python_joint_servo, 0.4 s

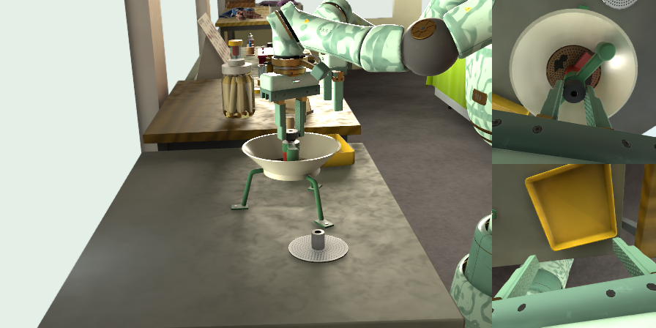R joints 17 35 -10 120 147 164 133, 379 -310 152, 0 0 -100, 0 -100 0, 110. L joints 66 -4 -60 59 88 -122 -155, 529 -20 162, 1 0 -100, 93 36 1, 30. Torso joints 353. Base. Camera 697 1124 494, -6 -94 -32, -100 8 -5
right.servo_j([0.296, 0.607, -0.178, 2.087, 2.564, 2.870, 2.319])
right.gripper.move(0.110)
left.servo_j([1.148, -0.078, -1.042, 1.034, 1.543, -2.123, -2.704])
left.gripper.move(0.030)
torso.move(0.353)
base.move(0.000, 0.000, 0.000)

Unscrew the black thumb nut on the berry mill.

left.servo_j([1.148, -0.084, -1.035, 1.028, 1.545, -2.135, -2.031])
left.gripper.move(0.000)
